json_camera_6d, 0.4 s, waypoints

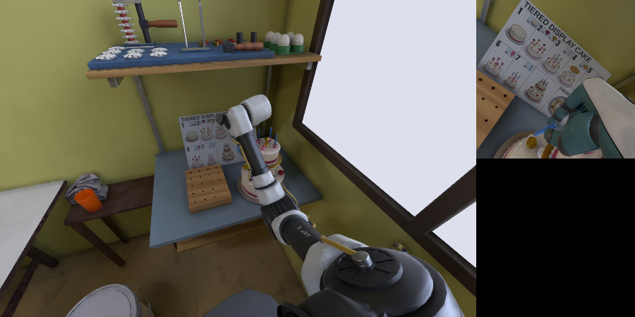R 1 -68 707, -2 71 70, -31 -67 67, 0, tips 15 36 124, 16 54 126, 6 44 67, -10 41 59, -21 41 54. Base. Head -32 40. Camera 699, 0 -76 -65
{"arm": {"position": [0.001, -0.068, 0.707], "rotation": [-0.951, 0.201, -0.234, -0.307, -0.672, 0.674], "gripper": 0.000, "thumb": [0.015, 0.036, 0.124], "index": [0.016, 0.054, 0.126], "middle": [0.006, 0.044, 0.067], "ring": [-0.010, 0.041, 0.059], "little": [-0.021, 0.041, 0.054]}, "base": [0.000, 0.000, 0.000], "head": [-0.558, 0.700]}

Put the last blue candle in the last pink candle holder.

{"arm": {"position": [0.092, -0.101, 0.670], "rotation": [-0.988, 0.103, -0.113, -0.153, -0.690, 0.708], "gripper": 0.000, "thumb": [0.016, 0.042, 0.123], "index": [0.017, 0.047, 0.124], "middle": [0.006, 0.044, 0.067], "ring": [-0.010, 0.041, 0.059], "little": [-0.020, 0.040, 0.054]}, "base": [0.000, 0.000, 0.000], "head": [-0.558, 0.701]}
